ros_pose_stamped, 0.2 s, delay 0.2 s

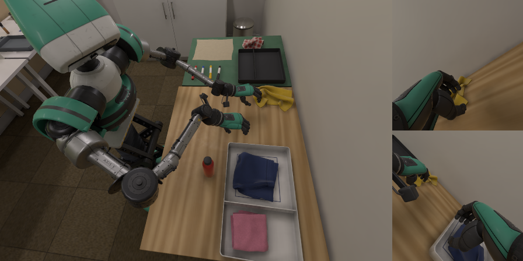R 556 9 156, 19 6 -98, 94 29 20, 45, tips 15 17 125, 21 76 125, 4 76 126, -12 77 122, -27 79 109. L 644 245 79, 49 11 -86, -85 -15 -50, 35, tips 15 -22 124, 21 -71 125, 4 -72 126, -13 -72 122, -28 -74 109. Base. Camera 530 -493 876, -17 55 -82, 98 15 -10
right_pose: {position: {x: 0.5557, y: 0.0089, z: 0.1565}, orientation: {x: 0.591, y: 0.800, z: 0.082, w: 0.060}}
right_gripper: {position: 0.0446}
right_thumb: {thumb_x: 0.0154, thumb_y: 0.0167, thumb_z: 0.1247}
right_index: {index_x: 0.0211, index_y: 0.0763, index_z: 0.1254}
right_middle: {middle_x: 0.0038, middle_y: 0.0764, middle_z: 0.1257}
right_ring: {ring_x: -0.0123, ring_y: 0.0766, ring_z: 0.1217}
right_little: {little_x: -0.0271, little_y: 0.0787, little_z: 0.1095}
left_pose: {position: {x: 0.6442, y: 0.2454, z: 0.0785}, orientation: {x: -0.743, y: 0.617, z: -0.158, w: 0.207}}
left_gripper: {position: 0.0346}
left_thumb: {thumb_x: 0.0152, thumb_y: -0.0220, thumb_z: 0.1245}
left_index: {index_x: 0.0211, index_y: -0.0712, index_z: 0.1254}
left_middle: {middle_x: 0.0037, middle_y: -0.0720, middle_z: 0.1255}
left_ring: {ring_x: -0.0127, ring_y: -0.0724, ring_z: 0.1219}
left_little: {little_x: -0.0280, little_y: -0.0742, little_z: 0.1092}
base: {forward: 0.0000, left: 0.0000, turn_left: 0.000}

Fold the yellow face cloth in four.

right_pose: {position: {x: 0.5557, y: 0.0089, z: 0.1562}, orientation: {x: 0.591, y: 0.800, z: 0.081, w: 0.060}}
right_gripper: {position: 0.0447}
right_thumb: {thumb_x: 0.0153, thumb_y: 0.0163, thumb_z: 0.1244}
right_index: {index_x: 0.0211, index_y: 0.0761, index_z: 0.1254}
right_middle: {middle_x: 0.0038, middle_y: 0.0765, middle_z: 0.1257}
right_ring: {ring_x: -0.0122, ring_y: 0.0767, ring_z: 0.1216}
right_little: {little_x: -0.0271, little_y: 0.0788, little_z: 0.1094}
left_pose: {position: {x: 0.6479, y: 0.2555, z: 0.0815}, orientation: {x: -0.682, y: 0.699, z: -0.137, w: 0.164}}
left_thumb: {thumb_x: 0.0151, thumb_y: -0.0218, thumb_z: 0.1244}
left_index: {index_x: 0.0211, index_y: -0.0720, index_z: 0.1254}
left_ring: {ring_x: -0.0127, ring_y: -0.0727, ring_z: 0.1220}
left_little: {little_x: -0.0279, little_y: -0.0745, little_z: 0.1092}
